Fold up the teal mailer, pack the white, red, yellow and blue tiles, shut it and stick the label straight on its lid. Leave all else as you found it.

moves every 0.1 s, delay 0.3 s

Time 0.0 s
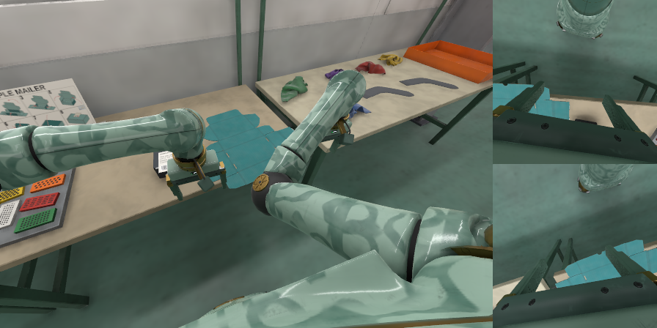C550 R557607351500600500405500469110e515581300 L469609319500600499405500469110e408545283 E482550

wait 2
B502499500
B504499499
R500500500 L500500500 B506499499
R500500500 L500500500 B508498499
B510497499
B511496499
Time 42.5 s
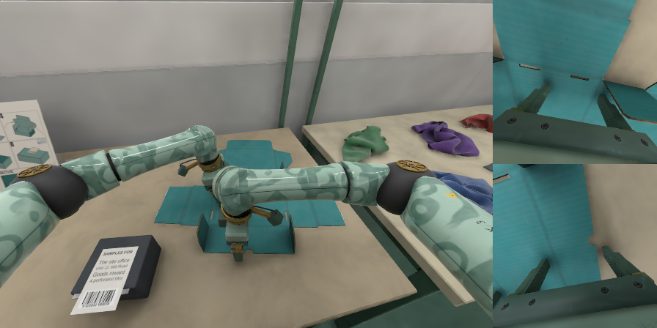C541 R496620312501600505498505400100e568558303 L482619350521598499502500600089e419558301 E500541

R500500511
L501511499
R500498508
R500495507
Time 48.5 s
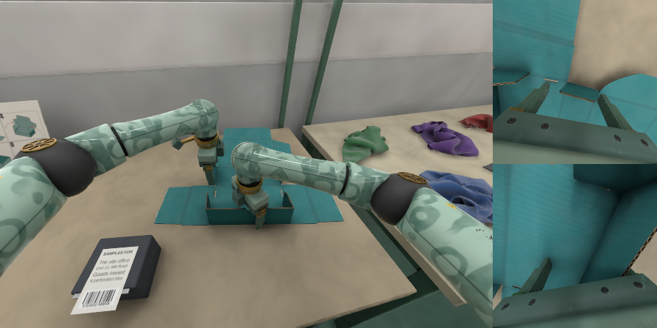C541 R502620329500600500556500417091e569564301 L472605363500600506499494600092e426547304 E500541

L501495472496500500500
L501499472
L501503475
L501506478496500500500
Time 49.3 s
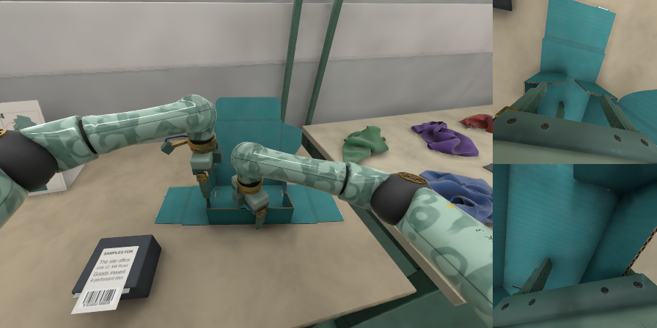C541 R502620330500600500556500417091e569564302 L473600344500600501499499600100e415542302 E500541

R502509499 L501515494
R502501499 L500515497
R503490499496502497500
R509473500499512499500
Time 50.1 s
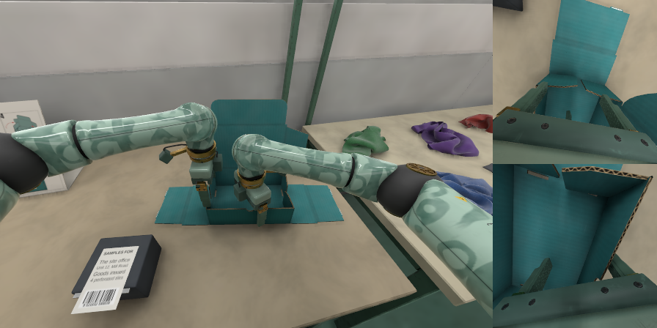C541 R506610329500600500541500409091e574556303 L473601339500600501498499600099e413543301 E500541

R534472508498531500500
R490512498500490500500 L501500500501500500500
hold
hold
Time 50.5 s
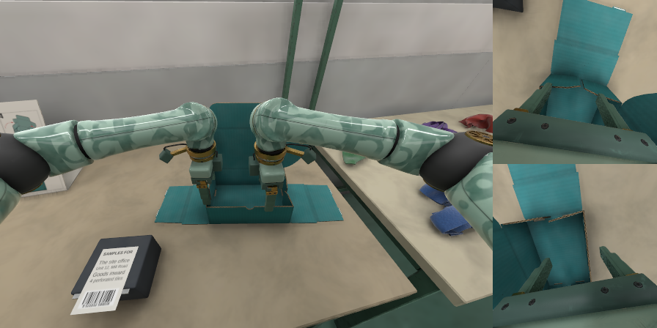C541 R517594331500600501498501400091e584541302 L473602339500600499499501600084e413543301 E500541

hold
L501504499499500500503
hold
hold
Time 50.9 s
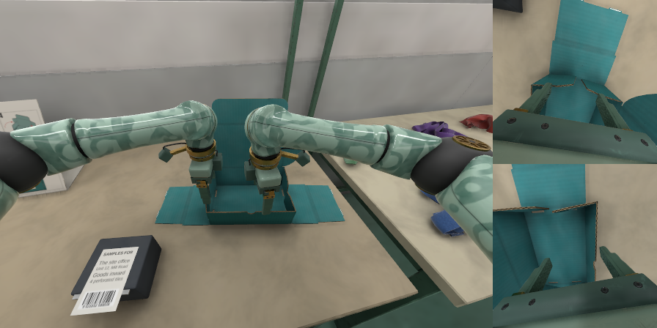C541 R511599329500600501518501402091e579546303 L473601339500600500499500600084e413542301 E500541

hold
hold
R514487502499512500500 L500506500499500500497
R529476505498525501500 L500507500
R543480508499531501500 L500508499
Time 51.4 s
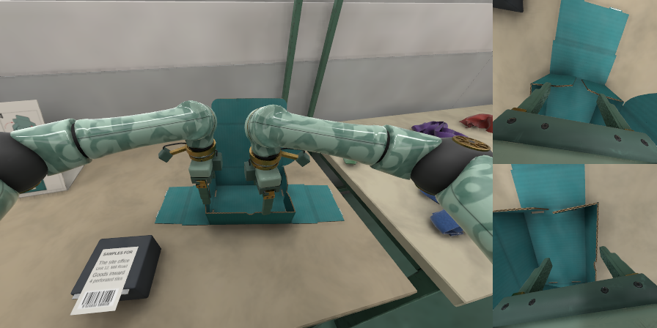C541 R511599329500600501518501402091e579546303 L473600339500600500499500600087e413542301 E500541

R549492511499532500489 L500509499499499500496
R550498512499532500500 L500510500
R547501511500531500477 L500509500500500500497
R543503509500531500500 L500510500
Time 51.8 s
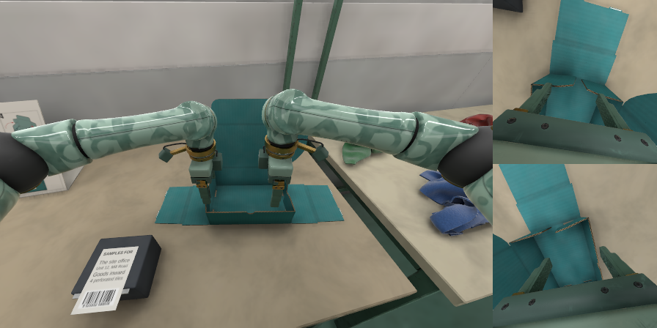C541 R524592332499600500483500401086e591539299 L473601339500600500499500600080e413543301 E500541

R541505508500532499481 L500510500499500500497
R540508508500532499500
R540511508499532500485 L500510501500500500497
R540515508499531500500 L500511501
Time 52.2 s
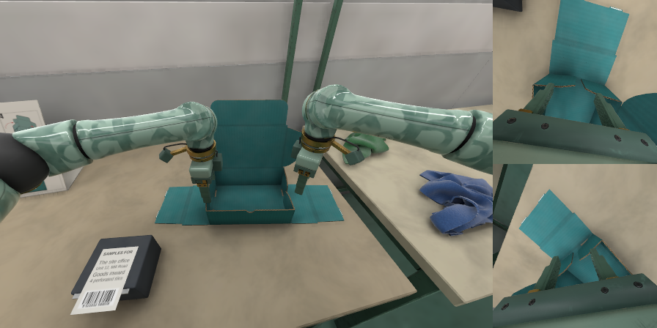C541 R543593336499600500441500419042e604537292 L473601339500600500499500600073e413543301 E500541

R540517508500531500486
R540519508500532500500
R539520508500531500493
R533525507500525500500
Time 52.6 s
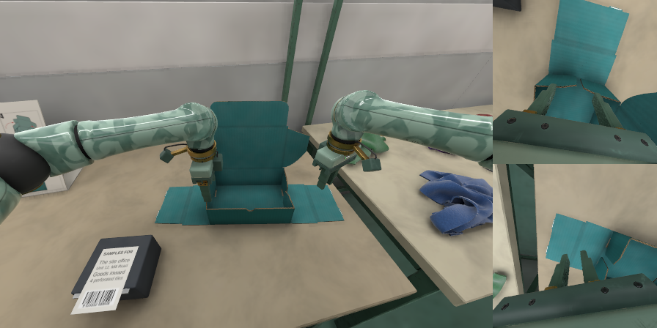C541 R560598339500600500411500455009e612539286 L473602340500600500499500600069e413543301 E500541

R525530505500517500500
R517536503500509499500
R509537502
R503529501
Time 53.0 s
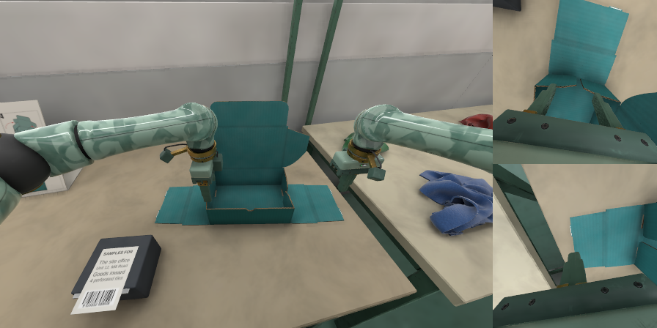C541 R575608342499600500400499494000e616543282 L473602340500600500499500600069e413543301 E500541

R501516501501500500500
R500506501
hold
hold
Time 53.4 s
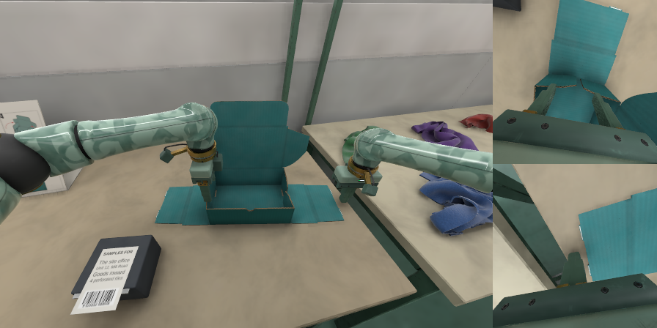C541 R579621342500600500400500499000e616549282 L473601340500600500499500600069e413543301 E500541

R495502502
R491501503
R487501502
R488501501
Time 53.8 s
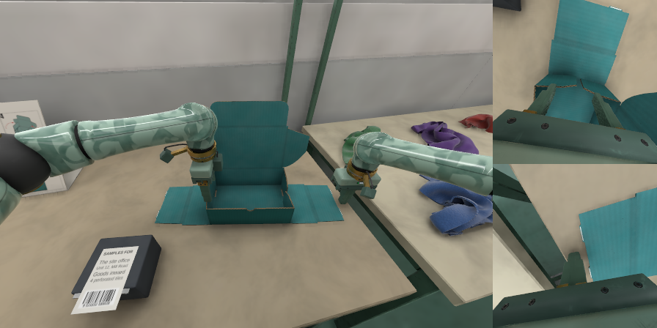C541 R579621343500600501400500499000e616549283 L473602340500600500499500600069e413543301 E500541

hold
R496501501
R496499501
R496496501
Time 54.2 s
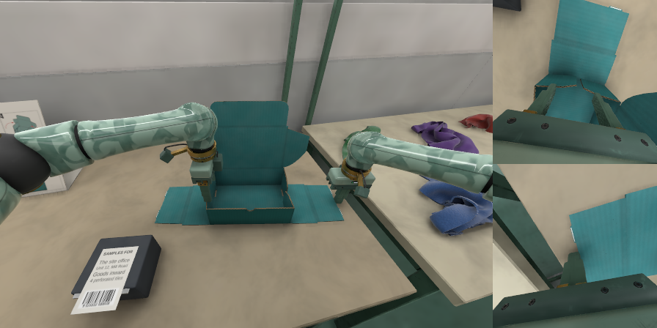C541 R575621343501600501400501499000e614549284 L473602340500600500499500600069e413543301 E500541

R496491501
R495488501
R493485501
R491482501
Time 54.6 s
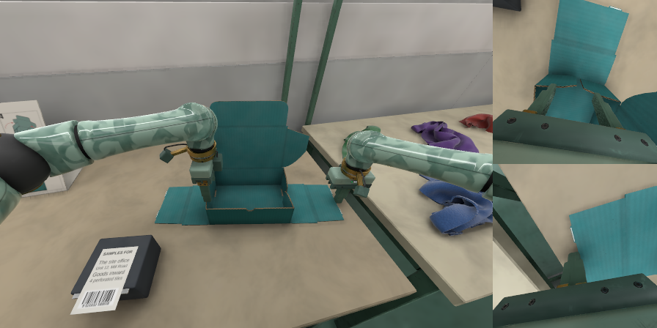C541 R575619343501600501400501499000e614548284 L473601340500600500499500600069e413543301 E500541

R487479501
R484478501
R479480500
R478483500
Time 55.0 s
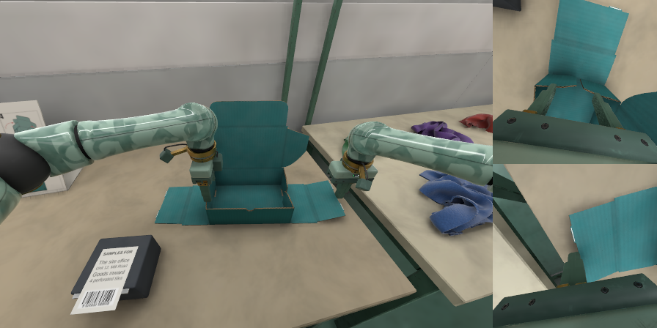C541 R573612343501600500400501500000e614544285 L473602340500600500499500600069e413543301 E500541

R491490501
R508499501
R522513501
R525525501
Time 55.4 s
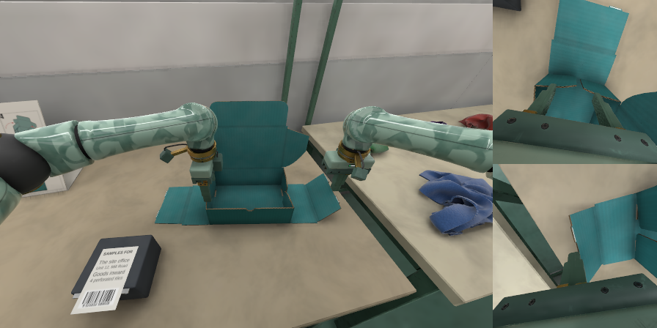C541 R568605343501600500400501499000e612541286 L473602340500600500499500600069e413543301 E500541

R517533501
R505532501
R497521501
R492506500
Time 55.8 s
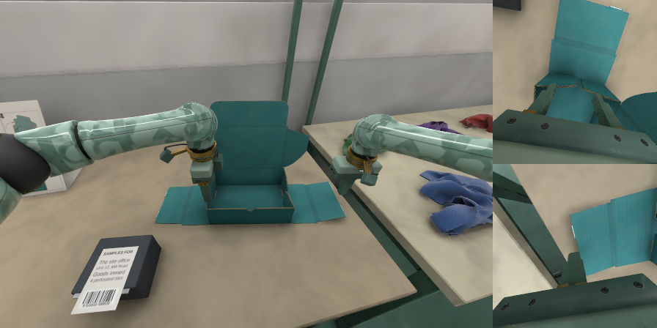C541 R576614343500600500400500499000e615546283 L473601340500600500499500600069e413543301 E500541

R490490500
R490480500
R487478501
R484481501
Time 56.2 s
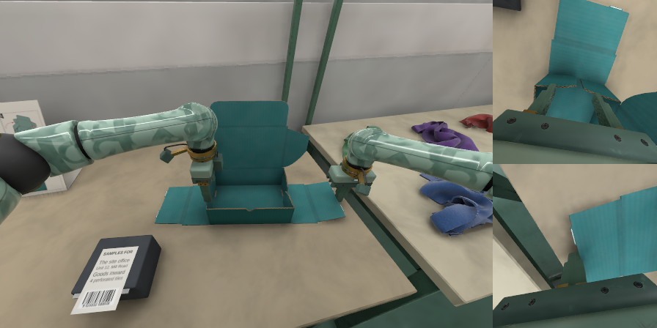C541 R574617343500600501400500499000e614547284 L473601340500600500499500600069e413543301 E500541

R481483501
R479486501
R480490501
R482493501500500501516
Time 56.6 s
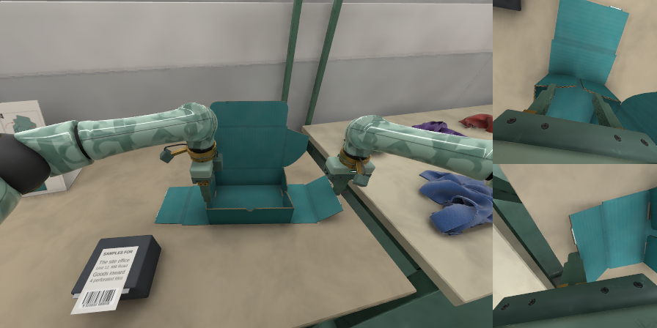C541 R569609343500600501400500499000e612543286 L473602340500600500499500600069e413543301 E500541

R485495501
R489496501499500500522
R493493501
R494490501500500500518
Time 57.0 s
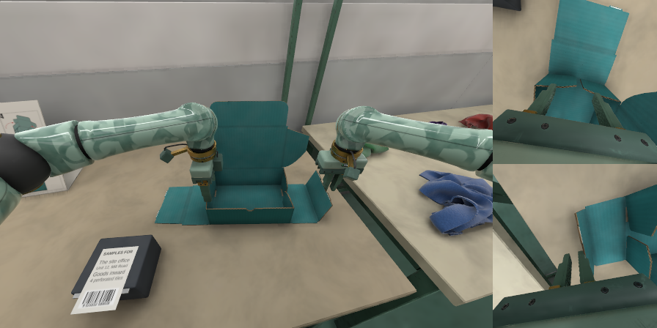C541 R562605343500600501400500499016e609541288 L473601340500600500499500600069e413543301 E500541

R493488501
R490487501500500500506
R484486501500500500500
R478486501
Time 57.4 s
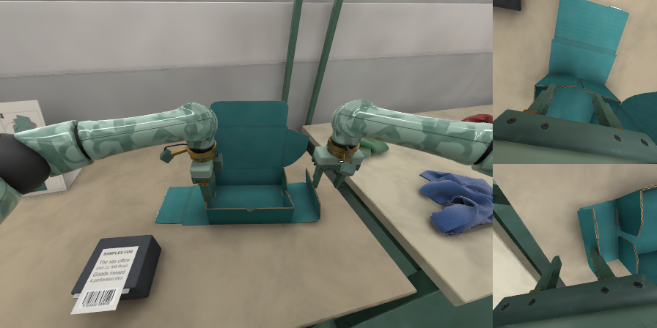C541 R559601343500600500400500499054e608539290 L473601340500600500499500600069e413543301 E500541

R473488501
R470491500
R469496500
R469501501
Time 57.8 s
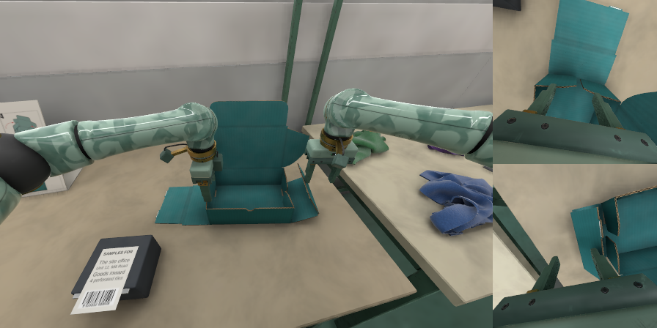C541 R551595343500600500400500499060e603535293 L473601340500600500499500600069e413543301 E500541

R471505501
R473509501
R476514501
R480518501
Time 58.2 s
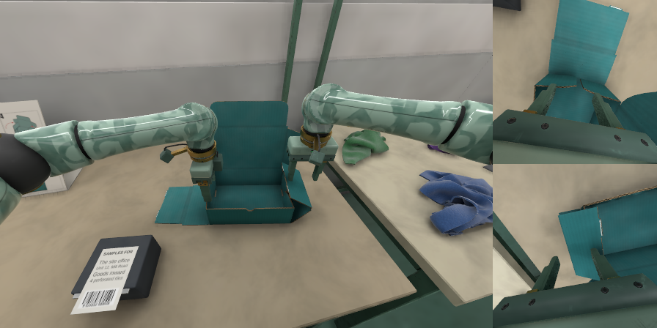C541 R538595343500600500400500499060e594534297 L473602340500600500499500600069e413543301 E500541

R484521500503500501500
R488522500506500501494
R494521500509500500500
R500519501511500500487
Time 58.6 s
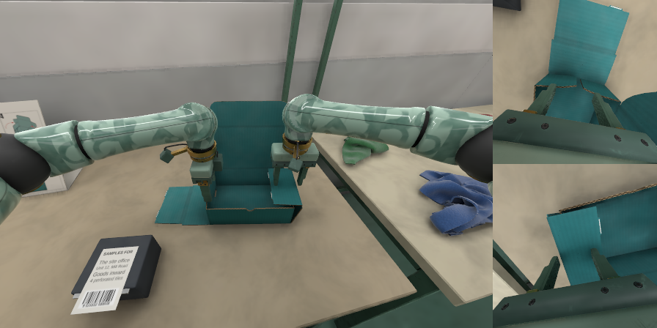C541 R529601343500600502400500499060e588538300 L473601340500600500499500600069e413543301 E500541

R504517501513500500500
R507516501514500500489
R507514501514500500500
R507512501514500500488
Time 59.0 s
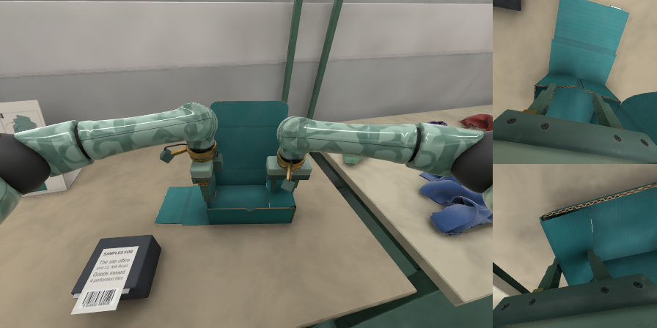C541 R528609343500598517400500499047e591542299 L473602340500600500499500600069e413543301 E500541

R508510501513500500500
R509511501511500500487
R507510503506500499500
R504510504501500499492
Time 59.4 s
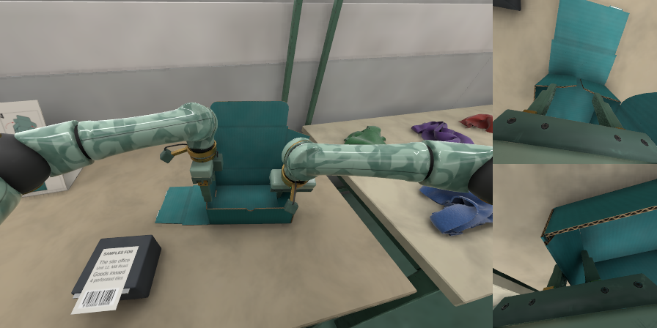C541 R531613343499593537400499499025e597546296 L473602340500600500499500600069e413543301 E500541

R503507504500500499486
R502506504
hold
hold
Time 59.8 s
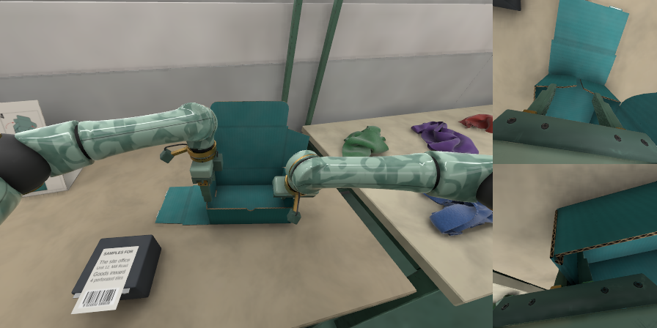C541 R532615343499590543400500498009e599548295 L473602340500600501499499600069e413543301 E500541

hold
R501507504499501500508
R502509504
R503512503
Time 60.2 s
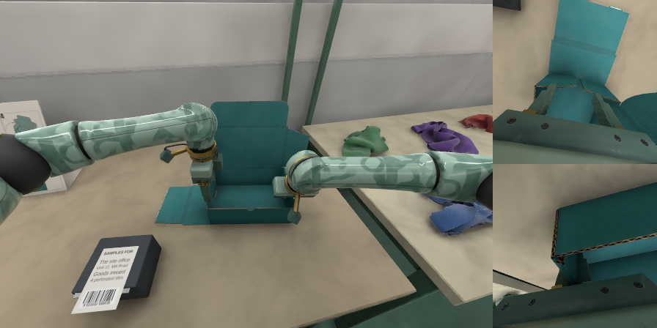C541 R532615343499590543400500498009e599548295 L473602340500600500499500600069e413543301 E500541

R503515503e499505500
R503517502e499505500
R504517502
R504518502
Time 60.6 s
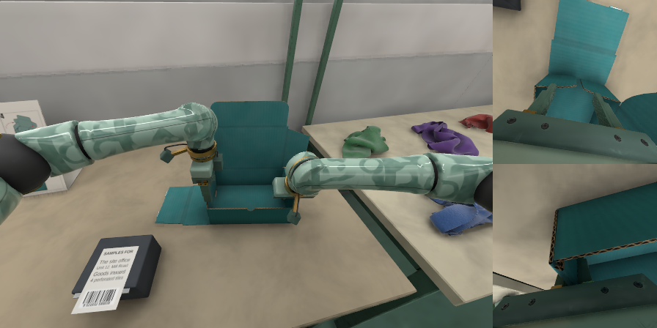C541 R532617344499590543400500498010e599549296 L473602340500600501499499600069e413543301 E500541

hold
R504515503501501499510
R504514503502501499507
R504514503
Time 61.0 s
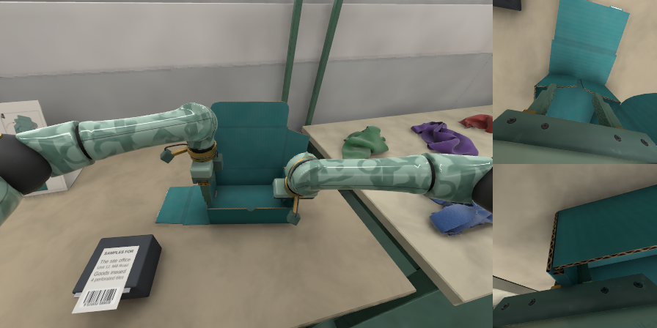C541 R533618344499591541400499499010e598549296 L473602340500600500499500600069e414544302 E500541

hold
hold
hold
hold
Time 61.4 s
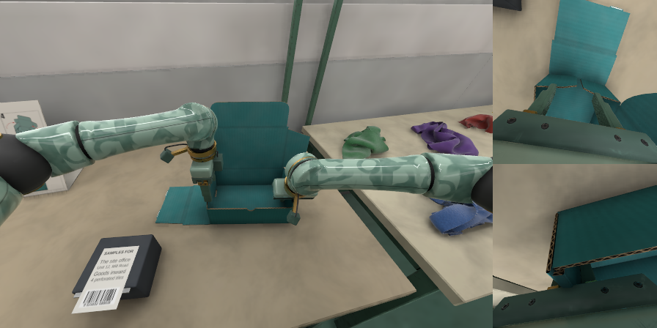C541 R533619343500591540400500499017e598549296 L473602340500600500499500600069e414543302 E500541

hold
R503509503
R502505503503500500483
R502504503 L500504501
L498497501500499500496
L489488501500494500500
L480481502500487500488
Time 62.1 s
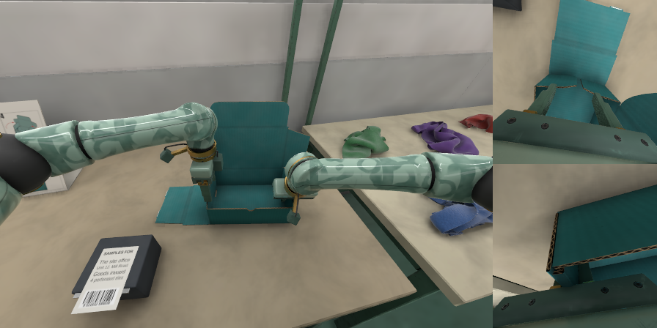C541 R533618343499591541400500499009e598548295 L473601340500600500499500600069e413543301 E500541

L473487503500479500500
L469497504499473500489
L468503504499470500500
L468505504500469500488
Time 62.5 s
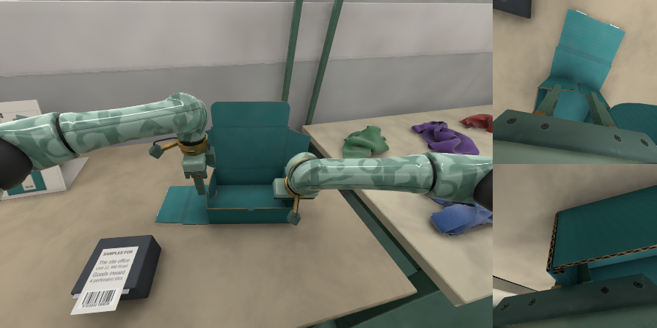C541 R533618343499591541400500499009e599548295 L466596340500600500481500598052e408539299 E500541

L468505504500469500500
L468507503500469500492
L471508502500469500500
L474509502500470500491
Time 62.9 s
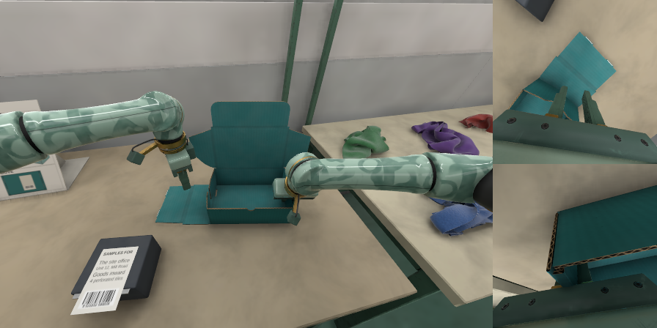C541 R533618343499591541400500499009e599548295 L452597342501600500440501580029e399537294 E500541

L475510501500470500500
L475511501500469500494
L477513500500469500500
L479515500500471500495
